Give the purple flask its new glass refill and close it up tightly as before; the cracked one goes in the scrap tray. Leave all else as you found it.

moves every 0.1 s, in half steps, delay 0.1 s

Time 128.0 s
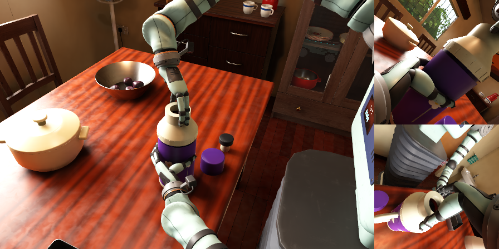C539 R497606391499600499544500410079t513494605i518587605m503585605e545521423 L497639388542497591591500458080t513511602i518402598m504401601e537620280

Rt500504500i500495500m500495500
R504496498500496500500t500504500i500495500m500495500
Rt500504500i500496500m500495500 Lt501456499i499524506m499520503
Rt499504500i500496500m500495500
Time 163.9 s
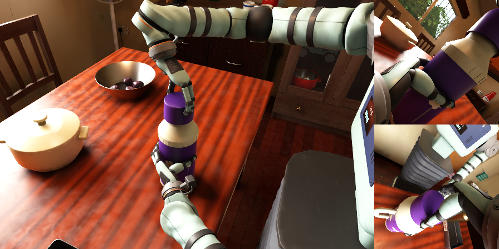C539 R498599390500600500558500419070t512496605i517578606m504578606e550562430 L498639388544497590590500456080t513511602i518402599m504401601e536620280

R501500498502590501500
R502500501502604501500
R502500501500606500500
R500500500502606501500
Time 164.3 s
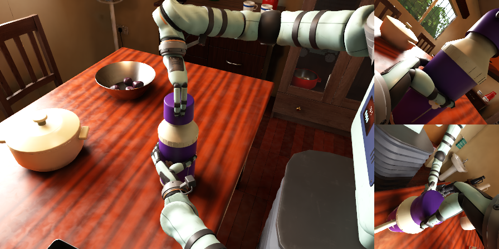C539 R498599390500600500500500400070t512496605i517578606m503578606e560566437 L498639388544497590590500456080t513511602i518402599m504401601e536620280

R500500500502606501500e563508532
R502500501502606501500
R502500501502606501500
R503500499500604500500e515492510
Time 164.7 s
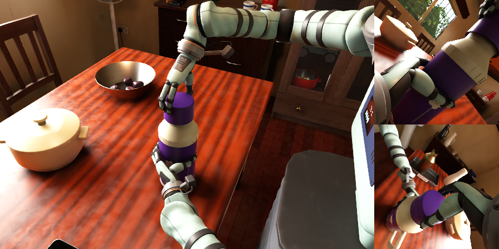C539 R498599391501600501428501431070t512496605i517579606m503578606e573567445 L498639388544497590590500456080t513511602i518402599m504401601e536620280

R501500498500604500500
R501500498500606500500
R502500497500608500500
R502500497501606498500
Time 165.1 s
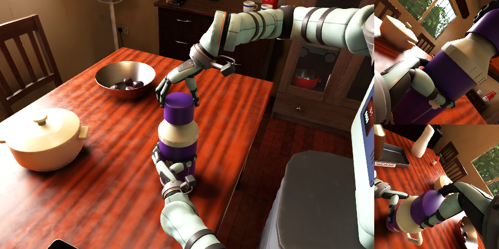C539 R498599391500600499400500503070t512496605i517579606m503578606e572565446 L498639388544497590590500456080t513511602i518402599m504401601e536620280

R501500498501606498500
R502500497501606498500
R503500495501600498500
R503500492502576497500e432376450
